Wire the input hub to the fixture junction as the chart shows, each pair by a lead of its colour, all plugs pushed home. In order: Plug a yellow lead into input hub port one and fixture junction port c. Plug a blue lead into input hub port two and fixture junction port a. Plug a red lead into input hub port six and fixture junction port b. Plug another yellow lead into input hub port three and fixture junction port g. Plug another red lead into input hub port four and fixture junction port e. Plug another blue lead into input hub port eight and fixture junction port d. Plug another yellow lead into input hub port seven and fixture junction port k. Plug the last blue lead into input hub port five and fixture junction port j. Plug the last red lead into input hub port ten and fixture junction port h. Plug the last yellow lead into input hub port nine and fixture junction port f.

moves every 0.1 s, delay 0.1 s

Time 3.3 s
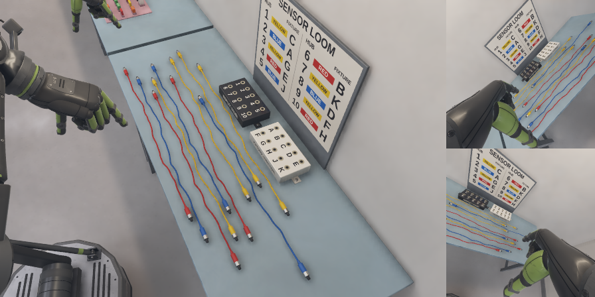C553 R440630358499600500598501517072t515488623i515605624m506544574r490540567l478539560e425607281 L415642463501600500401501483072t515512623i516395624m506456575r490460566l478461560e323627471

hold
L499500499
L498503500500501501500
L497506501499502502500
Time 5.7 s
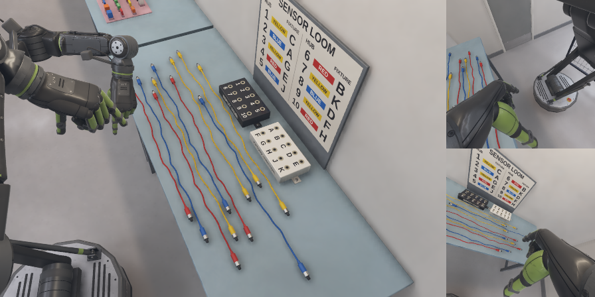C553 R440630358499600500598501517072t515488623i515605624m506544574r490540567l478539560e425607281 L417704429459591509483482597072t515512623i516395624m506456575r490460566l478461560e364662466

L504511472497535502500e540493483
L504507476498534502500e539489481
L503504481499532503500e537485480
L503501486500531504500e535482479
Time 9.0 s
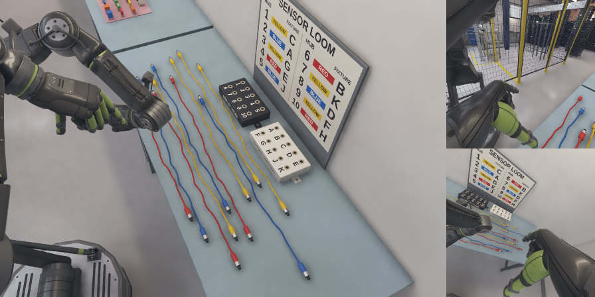C553 R440630358499600500598501517072t515488623i515605624m506544574r490540567l478539560e425607282 L429695430487574566599508510072t515512623i516395624m506456575r490460566l478461560e406627429

R495505502503499503500e500501497
R493507503504499505500e499499495
R491509505504498507500e500500495
R489511506505498509500e500501495
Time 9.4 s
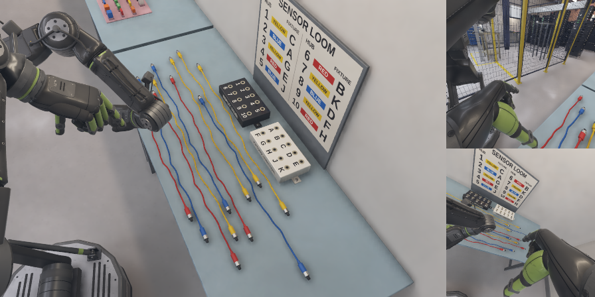C553 R438633360494600504598506519072t515488623i515605624m506544574r490540567l478539560e425607280 L429695430487574566599508510072t515512623i516395624m506456575r490460566l478461560e406627429

R486514507507498510500e500502492
R484515508508499512500e500502491
R481515509509500515500e500502491
R478515509510501518500e500503489
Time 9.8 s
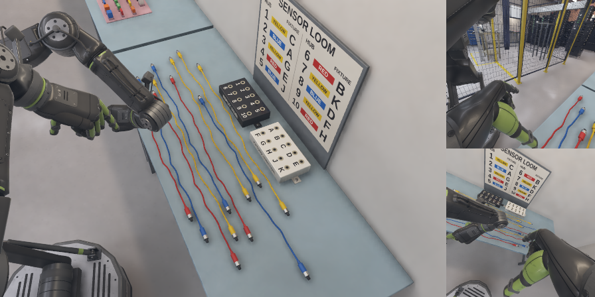C553 R431639364477596514595520522072t515488623i515605624m506544574r490540567l478539560e425607276 L429695430487574566599508510072t515512623i516395624m506456575r490460566l478461560e406627429

R475515509511502520500e499503487
R473513509512504522500e499503486
R473510509513506525500e499504485
R473506509514509527500e499504484
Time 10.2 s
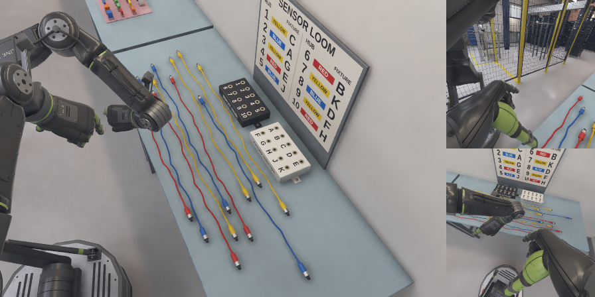C553 R419645369449580531586545524072t515488623i515605624m506544574r490540567l478539560e424608271 L429695430487574566599508510072t515512623i516395624m506456575r490460566l478461560e406627429

R475502509514512530500e498504484
R479498509514515532500e497504483
R484493510515518535500e497505482
R491489509515522537500e497506482
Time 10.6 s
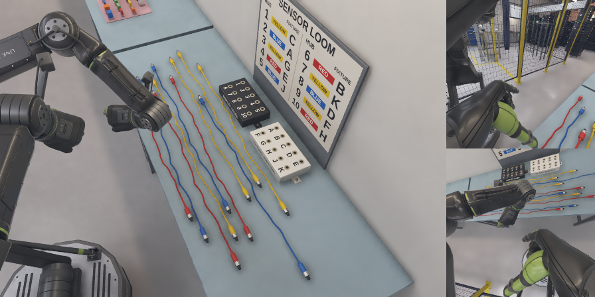C553 R408644375429542557562575521072t515488623i515605624m506544574r490540567l478539560e423609263 L429696430487574566599508510072t515512623i516395624m506456575r490460566l478461560e406627429

R502487508513525538500e496505482
R513487505513529540500e495507481
R525489502512532541500e495508480
R537495496511535542500e495508481
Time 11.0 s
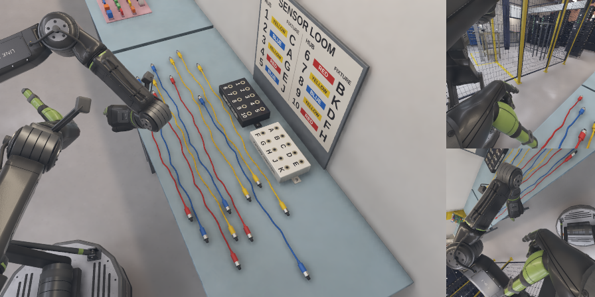C553 R412637379451489586519596522072t515488623i515605624m506544574r490540567l478539560e421611255 L429696430487574566599508510072t515512623i516395624m506456575r490460566l478461560e406627429

R548502489510538541500e494508481
R558510481509541540500e494508482
R564520473508543536500e495508485
R569530463506545532500
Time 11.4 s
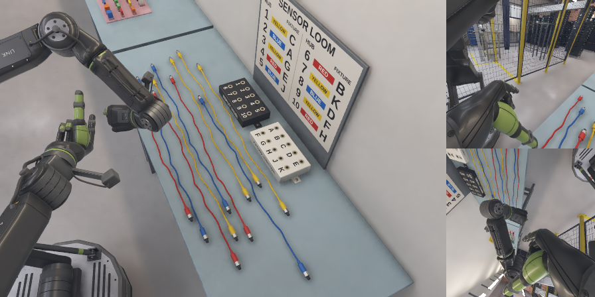C553 R438639374521466592477589539072t515488623i515605624m506544574r490540567l478539560e418614248 L429695430487574566599508510072t515512623i516395624m506456575r490460566l478461560e406627429

R571541452501546528500e497507491
R569546443497546522500e499505495
R565551434490546517500e502504500
R556551428483543513500e505504505
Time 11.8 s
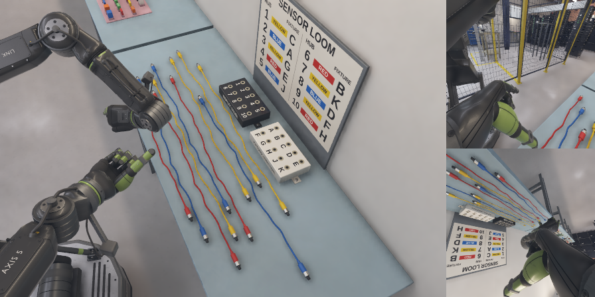C553 R472659350584487552478580555072t515488623i515605624m506544574r490540567l478539560e417618245 L429695430487574566599508510072t515512623i516395624m506456575r490460566l478461560e406627429

R546549425476539511500e507503508
R534545426471533512500e509503513
R521539430468527515500e511503517
R509533435467523518500e511504516
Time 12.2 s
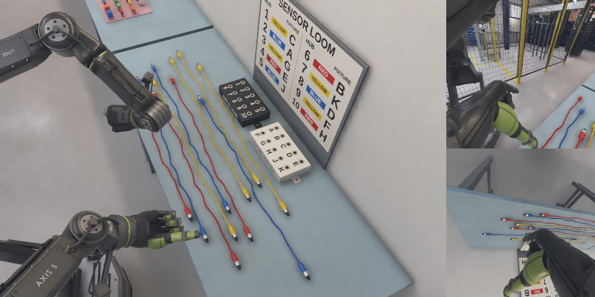C553 R491682314599514500487594531072t515488623i515605624m506544574r490540567l478539560e420619248 L429696430487574566599508510072t515512623i516395624m506456575r490460566l478461560e406627429

R498527441469518521500e511505518
R490522448471515525500e511505519
R483517457474512527500e511506519
R478512465478509529500
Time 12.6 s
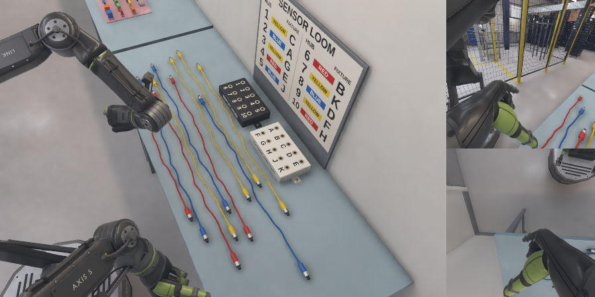C553 R488695287585537463458590494072t515488623i515605624m506544574r490540567l478539560e424621254 L429695430487574566599508510072t515512623i516395624m506456575r490460566l478461560e406627429

R474508473482508531500
R473503481486507531500
R473500487490505530500
R475498492494504529500e507505516
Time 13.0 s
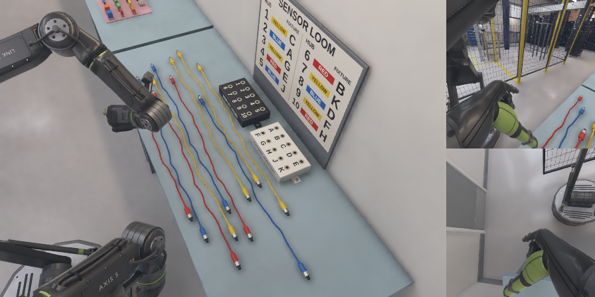C553 R476699275557559443421558481072t515488623i515605624m506544574r490540567l478539560e427624260 L429695430487574566599508510072t515512623i516395624m506456575r490460566l478461560e406627429

R477496496496503527500e506504515
R479494500498503525500e506506514
R481494502500503522500e505506512
R483493503501502520500e504506510
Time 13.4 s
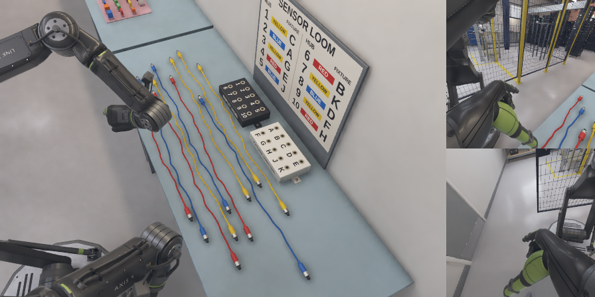C553 R465698273527573438404521484072t515488623i515605624m506544574r490540567l478539560e429626265 L429695430487574566599508510072t515512623i516395624m506456575r490460566l478461560e406627429

R486493503502502517500e503505508
R489494503502502514500e502504507
R491495503502501511500e503504507
R493496503502501507500
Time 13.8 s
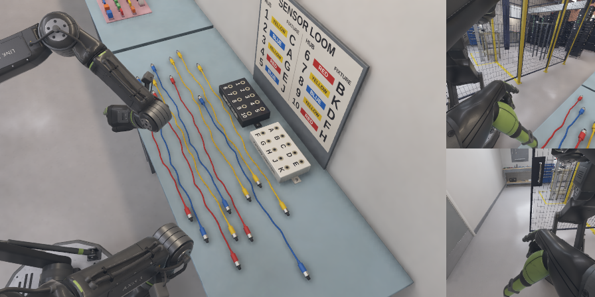C553 R458696274507579439401498486072t515488623i515605624m506544574r490540567l478539560e430627267 L429695430487574566599508510072t515512623i516395624m506456575r490460566l478461560e406627429

R495497502501501504500
R497498500500500502500
hold
R499499500
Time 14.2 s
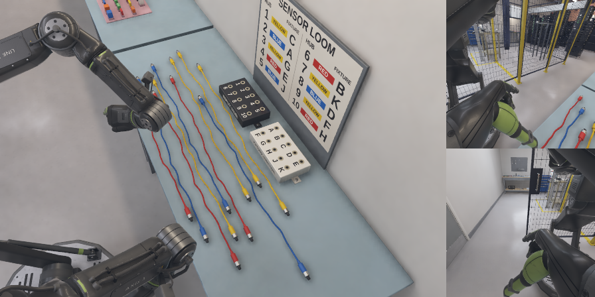C553 R457696275501580440401492487072t515488623i515605624m506544574r490540567l478539560e430627267 L429695430487574566599508510072t515512623i516395624m506456575r490460566l478461560e406627429

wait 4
R498498500
R497498500
hold
hold
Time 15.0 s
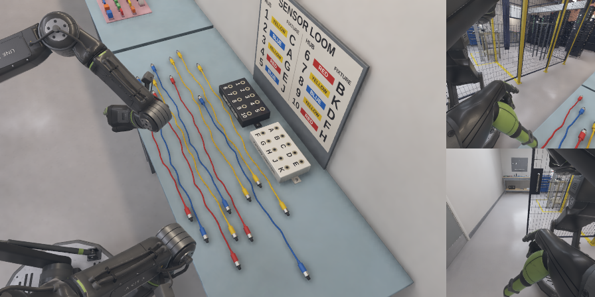C553 R456695275502580440401492487072t515488623i515605624m506544574r490540567l478539560e430627267 L429695430487574566599508510072t515512623i516395624m506456575r490460566l478461560e406627429

hold
B502501501
B507504503
R500499501 B514508506
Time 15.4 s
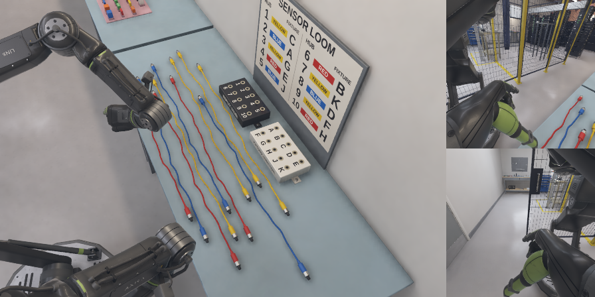C553 R457695276502580441401492486072t515488623i515605624m506544574r490540567l478539560e432627268 L429695430487574566599508510072t515512623i516395624m506456575r490460566l478461560e406627430

B521512509
B528516512
B534520515
B539524517
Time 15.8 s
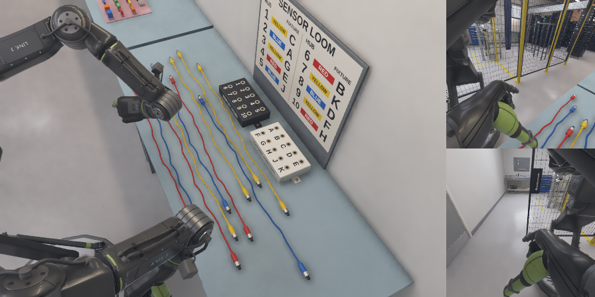C553 R470696289504580441402492483072t515488623i515605624m506544574r490540567l478539560e444627281 L437695443485574565599508514072t515512623i516395624m506456575r490460566l478461560e413628441

B543526519
B547528520
B550529522
B552531523
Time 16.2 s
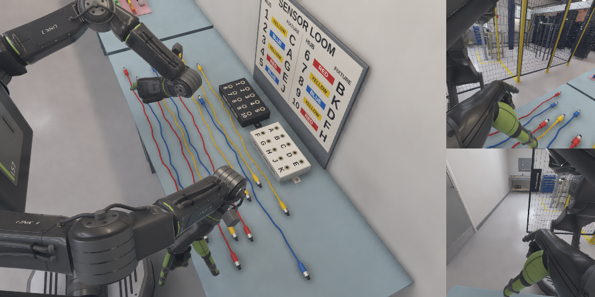C553 R491695313508580441403492477072t515488623i515605624m506544574r490540567l478539560e465627303 L448695464481574564598508520072t515512623i516395624m506456575r490460566l478461560e425627462

B552531523
B552531522
B551531522
B550530522
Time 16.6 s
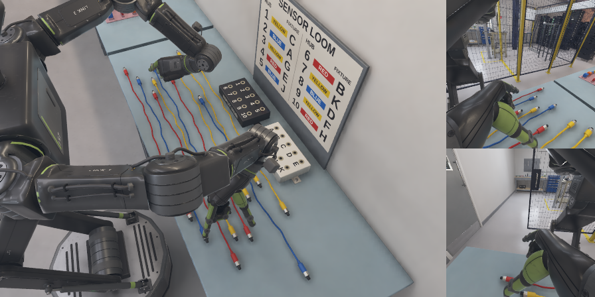C553 R512696342512580442405492470072t515488623i515605624m506544574r490540567l478539560e487627330 L459695490476574563596508527072t515512623i516395624m506456575r490460566l478461560e436627485

B547528521
B543525519
B538522516
B533519514
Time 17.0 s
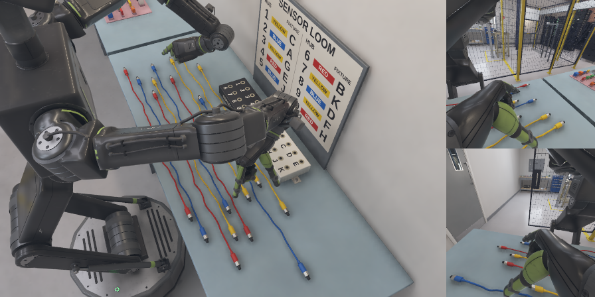C553 R529695368515580442407492465072t515488623i515605624m506544574r490540567l478539560e504627353 L467696512473574561594508532072t515512623i516395624m506456575r490460566l478461560e444627506

B527516512
B521512509
B514509506
B507505503
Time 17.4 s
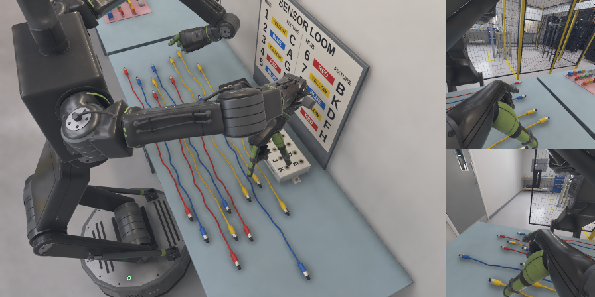C553 R536695381517580443408492462072t515488623i515605624m506544574r490540567l478539560e512627365 L470696523471574560593508535072t515512623i516395624m506456575r490460566l478461560e447627516

hold
hold
hold
hold
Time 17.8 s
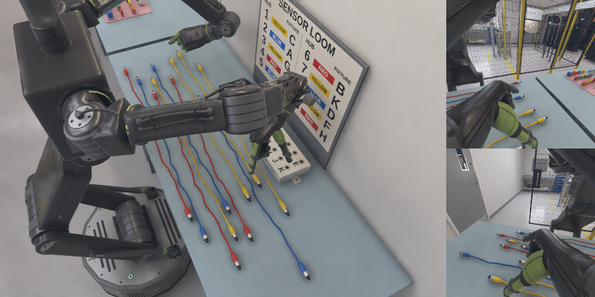C553 R536695380517580443408492462072t515488623i515605624m506544574r490540567l478539560e513627366 L469695523471574560593508535072t515512623i516395624m506456575r490460566l478461560e447627517

hold
hold
hold
hold
